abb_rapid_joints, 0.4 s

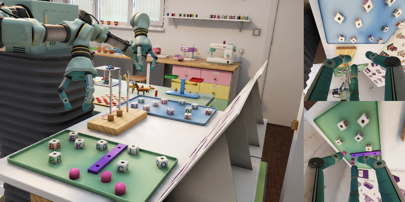R joints 88 50 -92 130 115 -137 89, 455 -308 141, 32 -39 -87, 77 64 0, 34, tips 0 -40 147, 15 9 147, -15 9 147. L joints 47 47 -26 136 123 -125 -30, 419 180 191, 31 -39 -87, 78 63 0, 34, tips 0 40 147, 15 -9 147, -15 -9 147. Torso joints 345. Base. Camera 960 -946 395, -38 88 -28, 91 41 5
T_ROB_R: MoveAbsJ [87.6,49.6,-92.0,129.5,114.7,-137.4,89.0], vmax, fine, tool0;
T_ROB_R: g_MoveTo 33.8;
T_ROB_R: Set_thumb [0.0,-39.6,146.6];
T_ROB_R: Set_index [15.3,8.7,146.6];
T_ROB_R: Set_middle [-15.3,8.7,146.6];
T_ROB_L: MoveAbsJ [47.4,47.5,-26.1,135.6,123.1,-125.4,-29.6], vmax, fine, tool0;
T_ROB_L: g_MoveTo 33.5;
T_ROB_L: Set_thumb [0.0,39.6,146.5];
T_ROB_L: Set_index [14.9,-8.7,146.7];
T_ROB_L: Set_middle [-14.9,-8.7,146.7];
Set_torso [344.9];
Set_base [0.0,0.0,0.0];

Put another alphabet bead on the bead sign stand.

T_ROB_R: MoveAbsJ [79.5,44.1,-95.4,121.5,108.8,-136.2,101.3], vmax, fine, tool0;
T_ROB_R: Set_thumb [0.0,-39.7,146.6];
T_ROB_R: Set_index [15.0,8.4,146.4];
T_ROB_R: Set_middle [-15.1,8.4,146.4];
T_ROB_L: MoveAbsJ [36.9,41.6,-20.1,129.4,127.3,-129.2,-55.6], vmax, fine, tool0;
T_ROB_L: g_MoveTo 33.4;
T_ROB_L: Set_thumb [0.0,39.7,146.5];
T_ROB_L: Set_index [15.1,-9.0,146.3];
T_ROB_L: Set_middle [-15.1,-8.9,146.3];
